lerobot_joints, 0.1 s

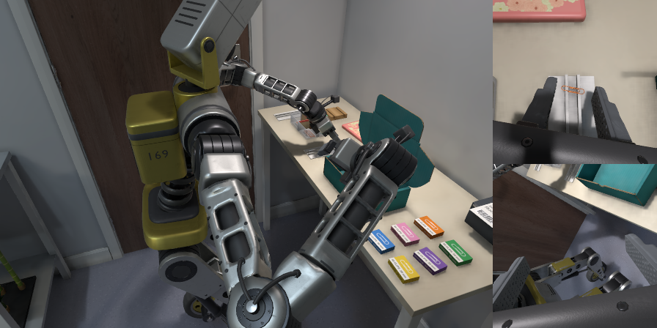R joints -11 76 32 126 -52 78 -4, 317 -234 285, 14 78 -61, 68 -52 -51, 110. L joints 63 53 -82 100 -137 52 51, 554 236 45, 60 -9 -79, -16 -99 0, 41. Torso joints 382. Base. Camera -12 -759 720, 17 80 -58, 97 -24 -4
{"right_j1.pos": -10.8, "right_j2.pos": 75.9, "right_j3.pos": 32.2, "right_j4.pos": 126.2, "right_j5.pos": -51.5, "right_j6.pos": 77.7, "right_j7.pos": -4.2, "right_grip.pos": 100, "left_j1.pos": 62.7, "left_j2.pos": 53.4, "left_j3.pos": -81.5, "left_j4.pos": 100.2, "left_j5.pos": -137.3, "left_j6.pos": 52.2, "left_j7.pos": 50.7, "left_grip.pos": 37, "t1.pos": 381.7, "forward.pos": 0.0, "left.pos": 0.0, "turn_left.pos": 0.0}

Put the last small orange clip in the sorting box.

{"right_j1.pos": -10.8, "right_j2.pos": 75.9, "right_j3.pos": 32.2, "right_j4.pos": 126.2, "right_j5.pos": -51.5, "right_j6.pos": 77.7, "right_j7.pos": -4.2, "right_grip.pos": 100, "left_j1.pos": 61.1, "left_j2.pos": 51.4, "left_j3.pos": -81.8, "left_j4.pos": 96.6, "left_j5.pos": -138.7, "left_j6.pos": 49.9, "left_j7.pos": 50.5, "left_grip.pos": 37, "t1.pos": 381.7, "forward.pos": -0.1, "left.pos": 0.0, "turn_left.pos": 0.0}
